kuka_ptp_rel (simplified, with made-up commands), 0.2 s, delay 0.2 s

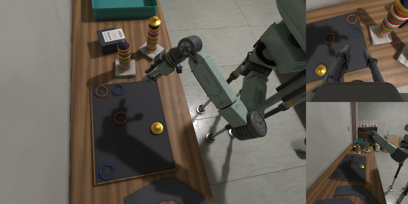R joints -58 99 65 117 95 86 136, 751 -41 164, 53 -13 -84, -28 -96 -3, 38. Torso joints 559. Base. Camera 881 383 841, -17 -39 -91, -98 20 9

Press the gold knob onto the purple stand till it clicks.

PTP_REL {A1 -4.73, A2 -1.83, A3 0.68, A4 -0.44, A5 -1.72, A6 1.02, A7 4.02}
